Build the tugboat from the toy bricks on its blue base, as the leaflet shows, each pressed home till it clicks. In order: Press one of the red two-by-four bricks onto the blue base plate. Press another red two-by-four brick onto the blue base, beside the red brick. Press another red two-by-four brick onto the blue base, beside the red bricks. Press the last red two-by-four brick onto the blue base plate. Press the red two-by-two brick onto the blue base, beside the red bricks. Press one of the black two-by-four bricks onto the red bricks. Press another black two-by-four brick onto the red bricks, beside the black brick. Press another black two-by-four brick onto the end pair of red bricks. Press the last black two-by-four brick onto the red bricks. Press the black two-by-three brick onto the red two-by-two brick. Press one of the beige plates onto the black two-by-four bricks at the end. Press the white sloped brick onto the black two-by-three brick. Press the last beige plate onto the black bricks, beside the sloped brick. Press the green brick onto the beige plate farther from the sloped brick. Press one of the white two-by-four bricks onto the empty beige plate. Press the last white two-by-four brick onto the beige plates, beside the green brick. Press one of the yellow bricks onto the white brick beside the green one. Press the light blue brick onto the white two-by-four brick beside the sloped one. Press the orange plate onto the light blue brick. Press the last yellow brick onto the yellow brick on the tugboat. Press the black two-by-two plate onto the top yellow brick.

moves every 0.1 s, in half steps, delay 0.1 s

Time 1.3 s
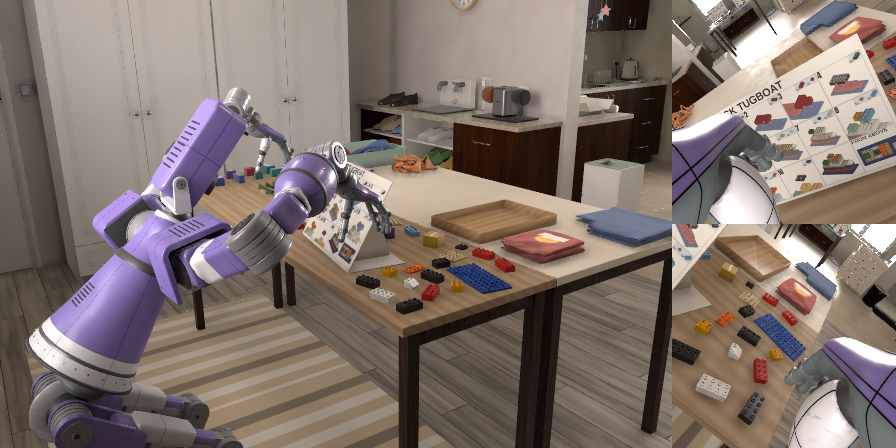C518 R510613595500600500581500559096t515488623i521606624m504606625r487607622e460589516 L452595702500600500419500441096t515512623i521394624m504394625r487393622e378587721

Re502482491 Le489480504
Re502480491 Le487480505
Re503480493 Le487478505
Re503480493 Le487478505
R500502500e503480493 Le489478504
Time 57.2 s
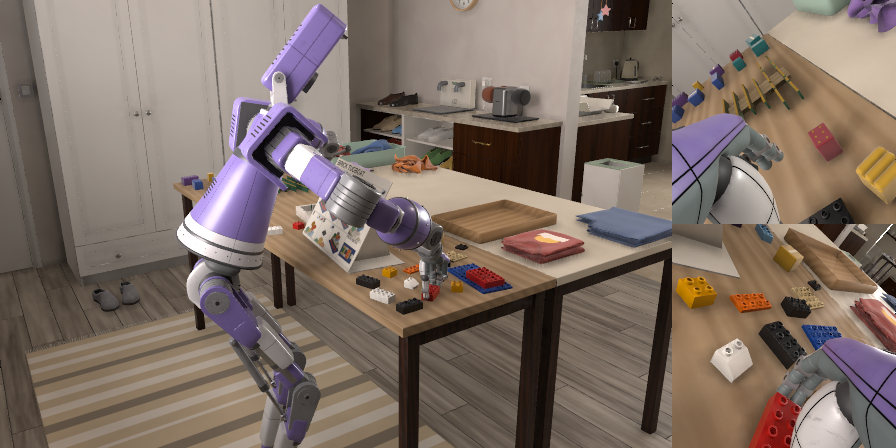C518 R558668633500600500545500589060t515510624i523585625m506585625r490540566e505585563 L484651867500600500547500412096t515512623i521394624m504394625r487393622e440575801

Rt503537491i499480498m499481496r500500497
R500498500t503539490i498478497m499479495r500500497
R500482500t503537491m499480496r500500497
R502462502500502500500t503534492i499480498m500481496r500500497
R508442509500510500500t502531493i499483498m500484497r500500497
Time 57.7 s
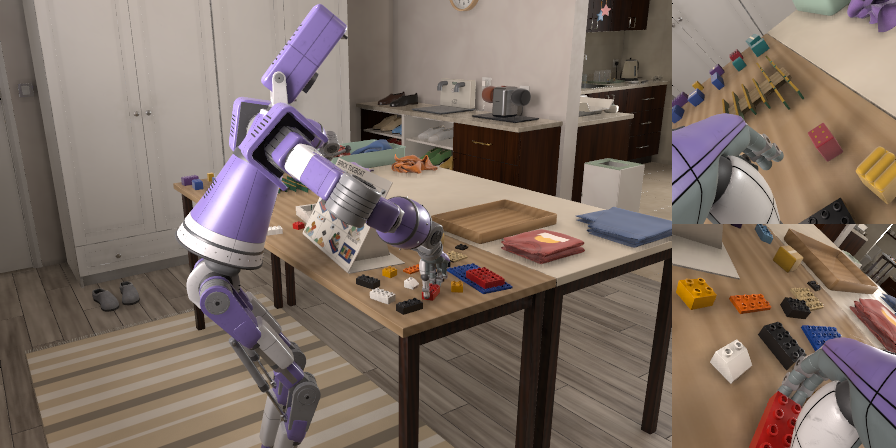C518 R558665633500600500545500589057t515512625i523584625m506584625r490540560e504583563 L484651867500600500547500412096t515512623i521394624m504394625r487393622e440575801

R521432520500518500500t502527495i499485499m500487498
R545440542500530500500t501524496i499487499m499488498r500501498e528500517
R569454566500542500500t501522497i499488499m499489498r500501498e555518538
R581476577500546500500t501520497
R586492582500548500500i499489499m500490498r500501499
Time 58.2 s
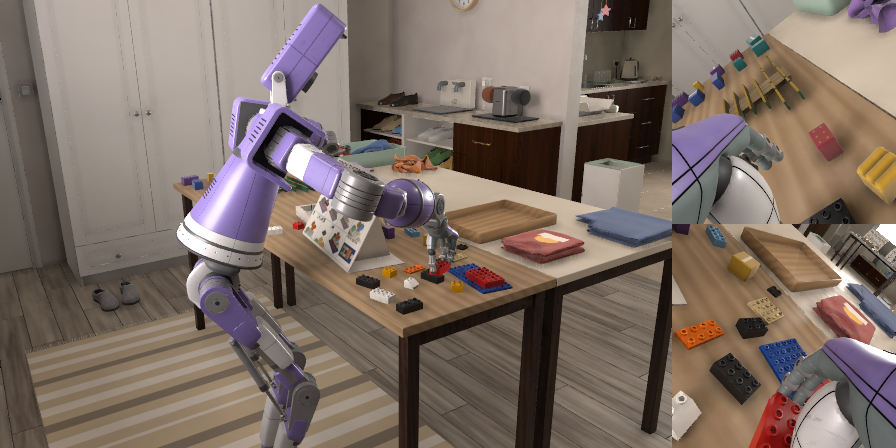C518 R569651644500600500567500575058t515511624i524584625m506584625r490541557e513585569 L484651867500600500547500412096t515512623i521394624m504394625r487393622e440575801

R586502582500546500500t502523497i499488499m500489498
R584506581500546498500t502527496i499486499m500487498r499502499
R574516573500542498500t502530494i499484498m500486497
R562528561500536498500t502531494m500485497
R539538539500524498500
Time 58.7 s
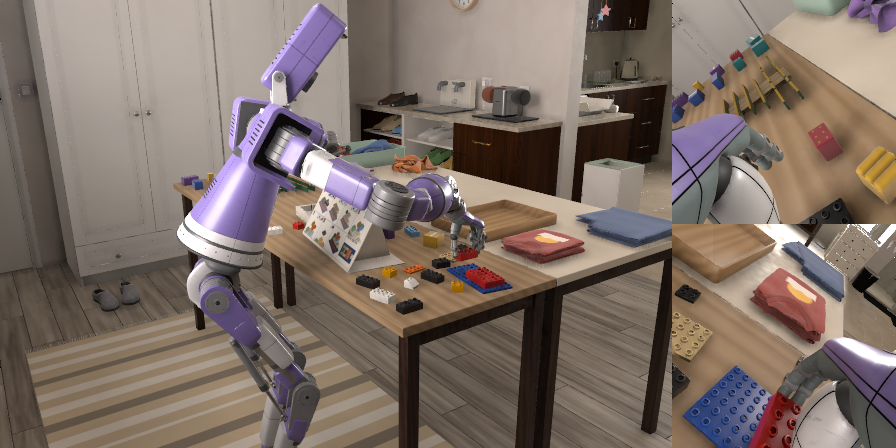C518 R591653664499600500591501542058t515511624i524584625m506584625r489544555e530597592 L484651867500600500547500412096t515512623i521394624m504394625r487393622e440575801

R516542517500510498500t502530494e510518529
R503532504
Rt502528495i499485499m499486498
hold
Rt502527496i499486499m500487498
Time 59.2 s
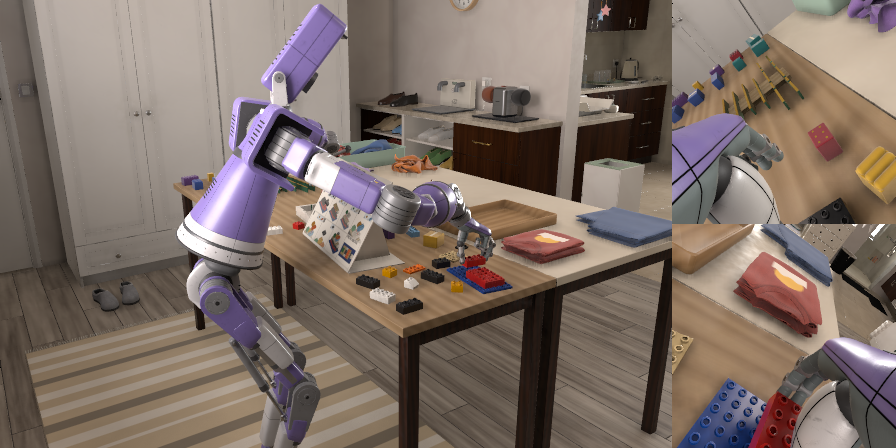C518 R594659668500600500594500535058t515511624i524584625m506584625r489544555e531600596 L484651867500600500547500412096t515512623i521394624m504394625r487393622e440575801

Rt502526496
Ri499487499m500488498
Rt501525496
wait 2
R498502500500502500500
R496504503
R496506503
R500508500
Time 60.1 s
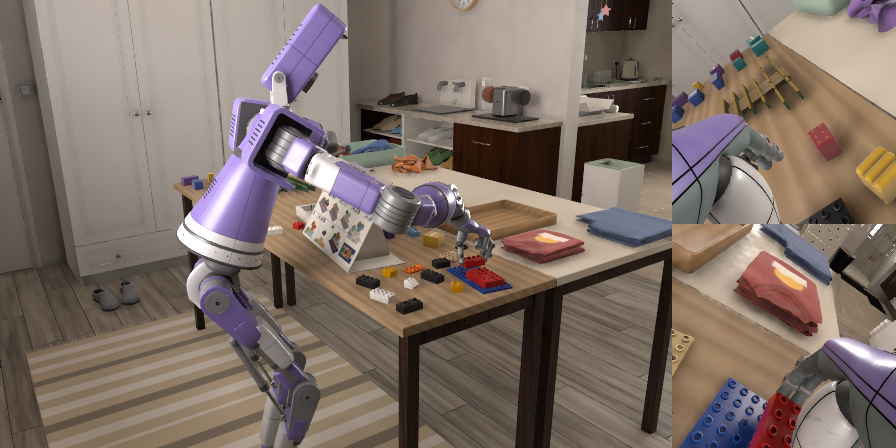C518 R594660668500600500594500535058t515511624i524584625m506584625r489544555e531600596 L484651867500600500547500412096t515512623i521394624m504394625r487393622e440575801

R500514500
R500518500
R500518498
R502514498
R502510498
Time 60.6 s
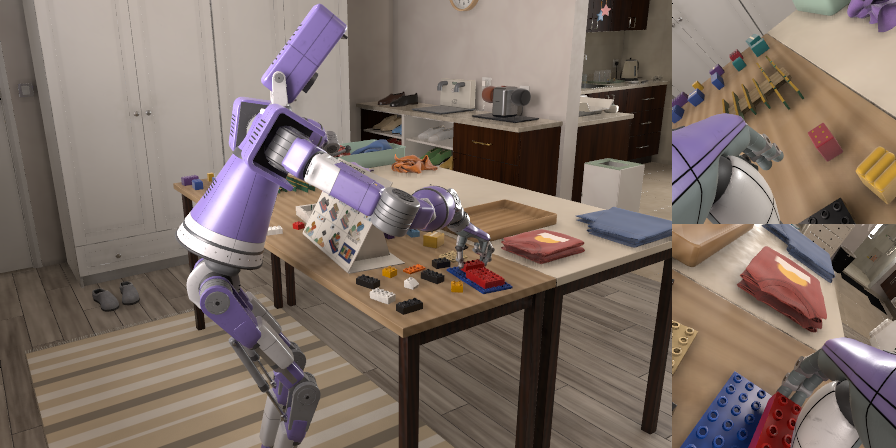C518 R594664668500600500594500535058t515511624i524584625m506584625r489544555e530602597 L484651867500600500547500412096t515512623i521394624m504394625r487393622e440575801

R500508498
R500506500
R500508500t502526496i499486499
R502508502498500509500
R502512502495500515500
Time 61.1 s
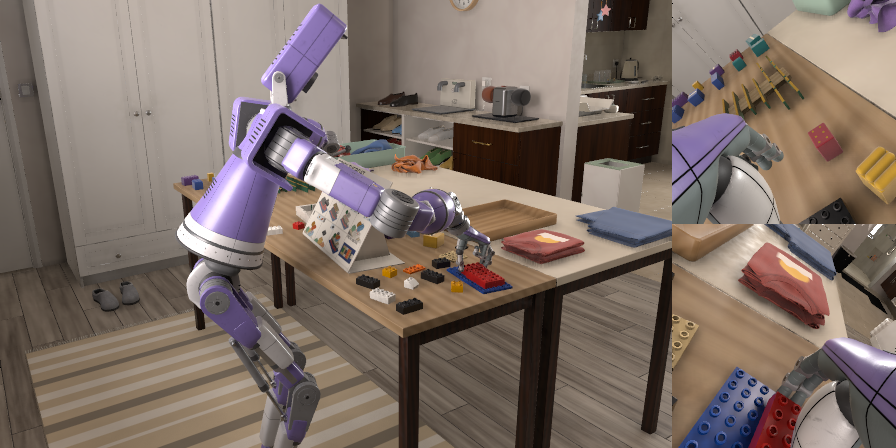C518 R594666668500600500594500535058t515511624i524584625m506584625r489544555e530603598 L484651867500600500547500412096t515512623i521394624m504394625r487393622e440575801

R502514500495500513500
R500518498
R497518496501500494500t502528496m499487498
R495518497503500487500
R495512497504500489500
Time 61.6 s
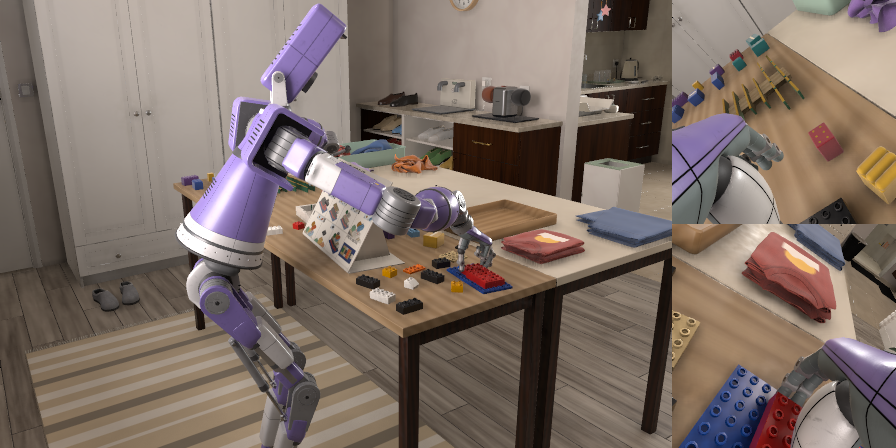C518 R594666668497600499594503535058t515510624i524583625m506583625r489544555e530603598 L484651867500600500547500412096t515512623i521394624m504394625r487393622e440575801

R498508498t502530495
R500506498t503530494i499485498m500486497
Rt503531494
Rt503532494
Rt502531494
Rt502523497i499488499m500489498
Rt501508500i500496500m500496500
R500504498t500499500i500501500m500501500
R500500498t500499500i500501500m500501500
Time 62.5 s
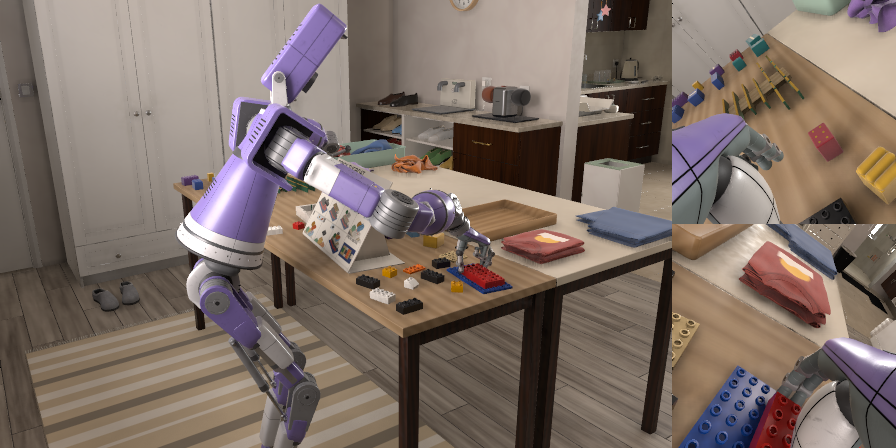C518 R594666668500600500594500535060t515509624i524584625m506584625r489544555e530603597 L484651867500600500547500412096t515512623i521394624m504394625r487393622e440575801

R500494498t500499500i500502500m500502500
R500480500t500498500i500502500m500502500
R498464500500500500500t500494500i500505500m500505500r500499502
R487466495499500504500t500492500i500506500m500507500r501498505
R474478491496500509500t500495500m500504500r501497506
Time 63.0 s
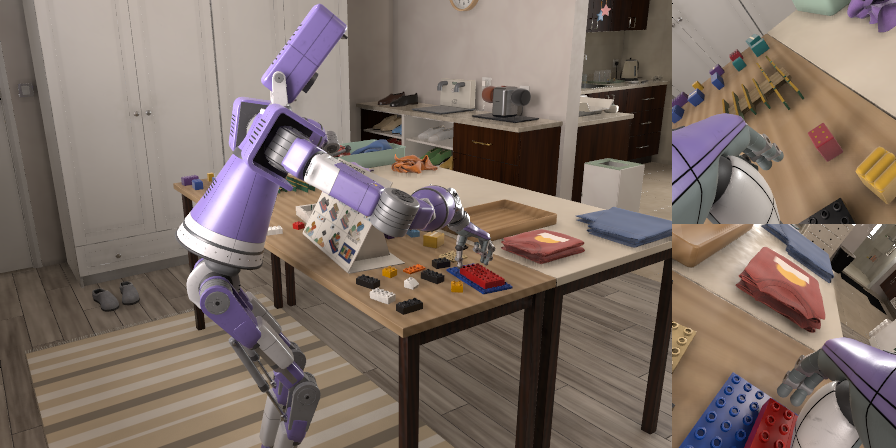C518 R593660667499600500594501535072t515503624i524590625m506590625r490542558e530601595 L484651867500600500547500412096t515512623i521394624m504394625r487393622e440575801

R462492485495500513500r500498507e499482484
R458498484495498515500r500499505
R469504488497498513500r500500504
R480510492498500509500
R493518495503502505500
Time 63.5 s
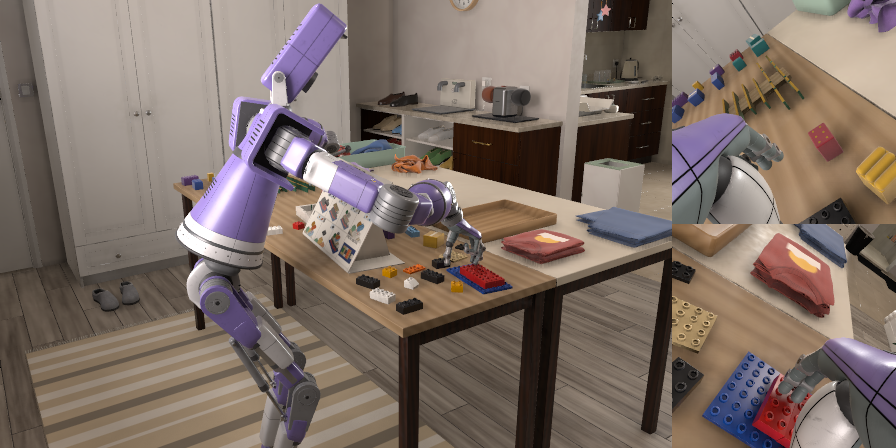C518 R584660664489599496593512535076t515501624i524592625m506592625r490540566e529599592 L484651867500600500547500412096t515512623i521394624m504394625r487393622e440575801

R500524498511502506500
R502528498513502505500
R499536496509500506500m500503501
R496536499492498502500i500504500m500504501
R494534501475498499500i501506500m500506502
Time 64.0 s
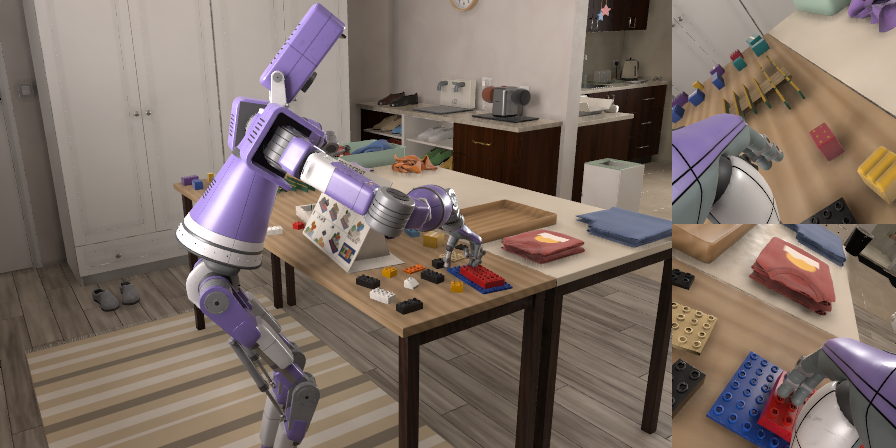C518 R585662664490599503593508535071t515501624i523587626m506587624r490540566e527600590 L483651867501600500547500412096t515512623i521394624m504394625r487393622e440575801

R494522501i501508499m500507502
R496512499493500507500i501509499m500508502
R495504497i501509499m501508501
R495498497i501508499m501508501
R498490498i501506500
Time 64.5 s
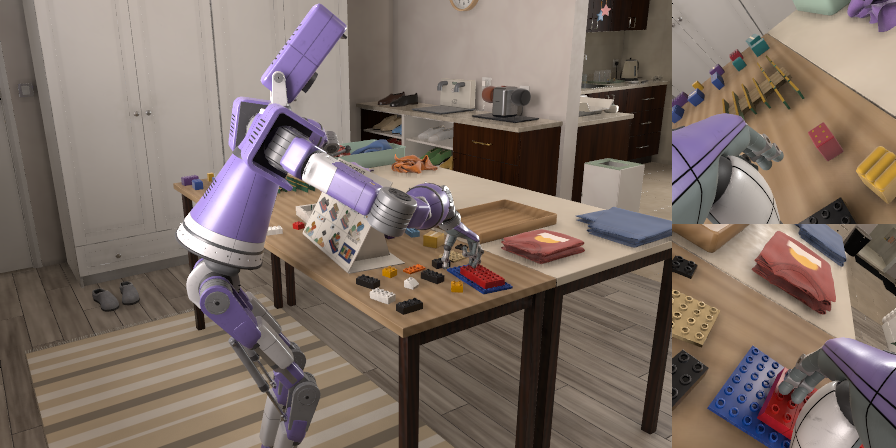C518 R583662663491599496593510535078t515501624i524594625m507594626r490540566e528600591 L484651867500600500547500412096t515512623i521394624m504394625r487393622e440575801

R500484500
Ri500500501m500499500
R500496500i499496500m499496499
Ri499495500m499496499
Rm500497500
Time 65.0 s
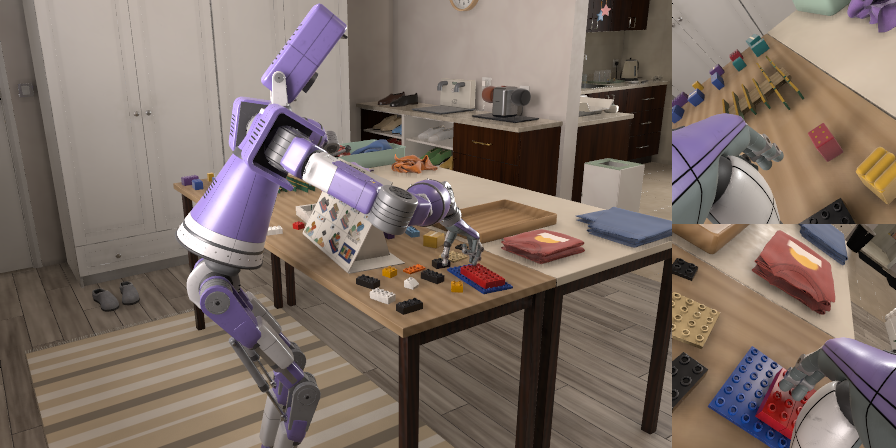C518 R583660663489599496593512535077t515501624i523593625m506593625r490540566e529599591 L484651867500600500547500412096t515512623i521394624m504394625r487393622e440575801

hold
Lr500502500
Li501500500m501500500r500520501
R500500500 Li502500500r501551487
Li502500500m502500500r502562457
Lr502541448
hold
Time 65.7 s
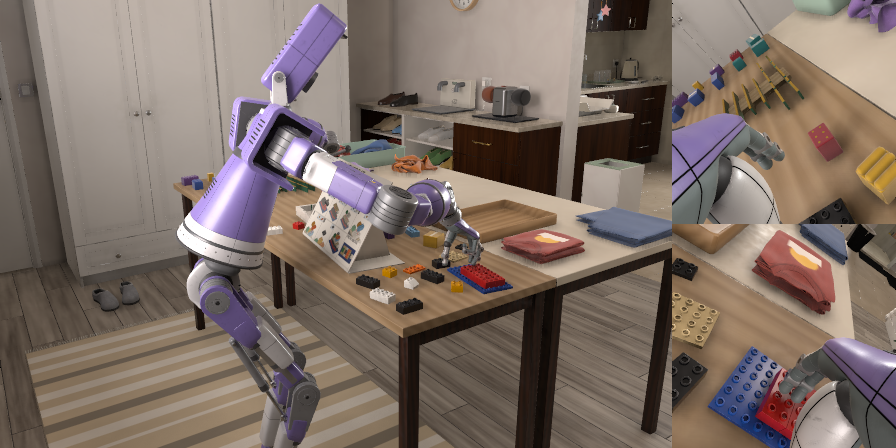C518 R583659663489599496593512535076t515501624i523592625m507592626r490540566e529599591 L484651867500600500547500412096t515512623i523395624m506394625r489456593e440575801

Lr501501484
hold
R500498500t500503500i500496500m500498500 L500504500t500497501i501506501m500503500r500500497
R500482502t500508500i500491500m500492500 L504518501t500492501i500511501m500508500
R502462508t500512500i500487500m500488500 L509534502t500488501i500514501m500512500
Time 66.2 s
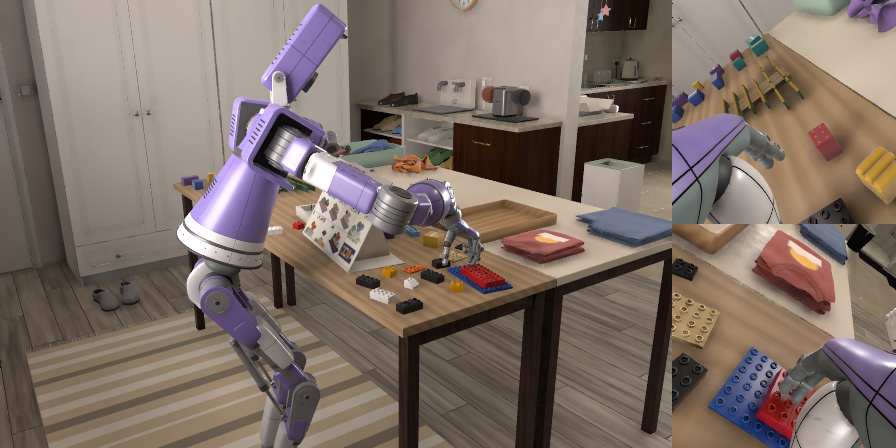C518 R583659663489599496593512535073t515503624i523590625m507591626r490540566e529598591 L484652867500600500547500412096t515511624i524399625m506396625r490460566e441575801

R505442524500502500500t500512500i500494500m500488500e517476511 L509546502500502500500t500489500i500512500m500512500
R507426542502504498500t500504500i500495500m500495500e526474525 L504548501t500489500i500511500m500512500
R510414559501504496500t500503500i500497500m500497500e533474540 L500532500t500488500i500511500m500512500
R510408569501506496500i500498500m500498499 Lt500486500i500505500m500512500
R503402575501506494500t500510499i500495500m500493499r500500498 Lt500495500i500505500m500505500
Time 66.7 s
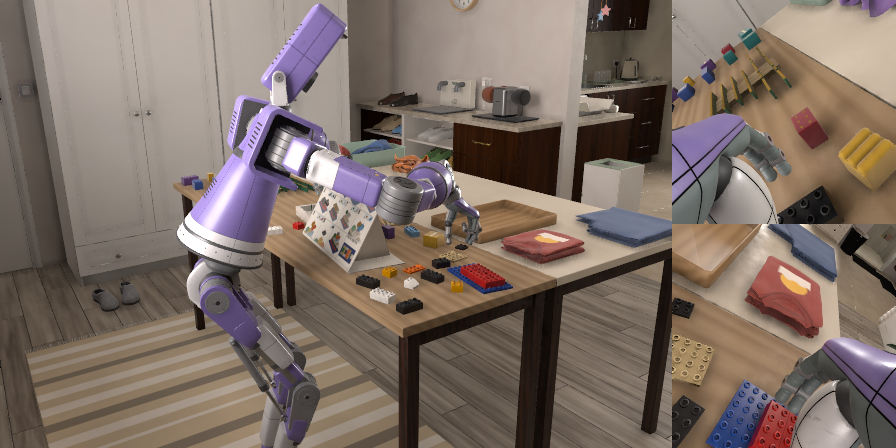C518 R585641673491600497594509532049t515514624i523579625m507578626r490540566e536592599 L485662867500600500546500411060t515491624i523418626m506415625r490460566e445579801

R493406575501506494500t500501500i500499500m500499500r500499500 Lt500497500i500504500m500505500
R483406577501506494500t500499500m500502500r500500501 Lt500501500i500501500m500501500
R473406575501506496500r500500501e528458568 Lt500491499i500503499m500505499r500500499
R462408571501506496500 Lt500499500i500501500m500501500r500499500
R455410568501506496500 Lt500496500i500503500m500503500
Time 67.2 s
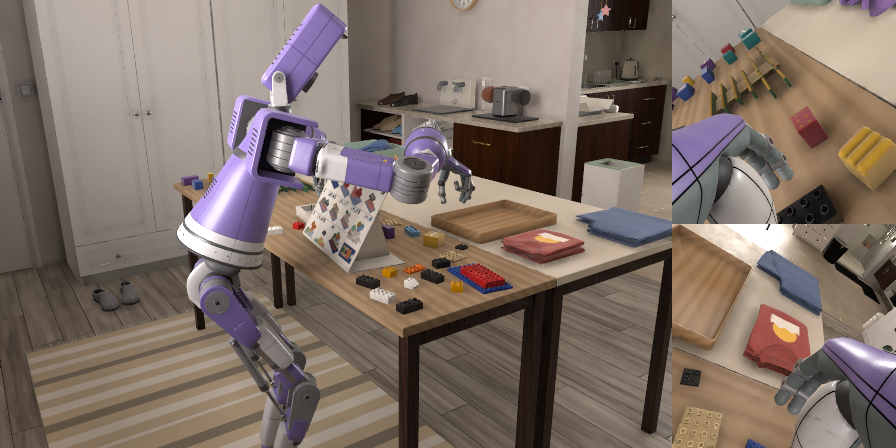C518 R581615693496600498596504527046t515516624i523577625m507578625r490540566e543583617 L485661867500600500546500411045t515483624i523423625m506423625r490460566e445579801

R455420560501506496500 Lt500501500i500499500m500499500r500500501
R456428554501504496500
R466446542501502496500 Lt500501500
R474460532502502498500
R485478517
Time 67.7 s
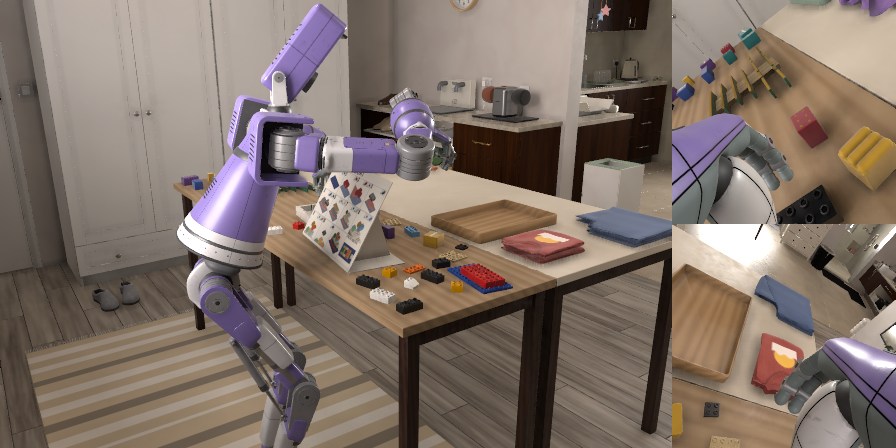C518 R571597707500600500597500523047t515516624i523577625m507578625r490540566e546574631 L485661867500600500546500411046t515483624i523422625m506422625r490460567e445579801

hold
hold
hold
hold
L500514498
L502526498
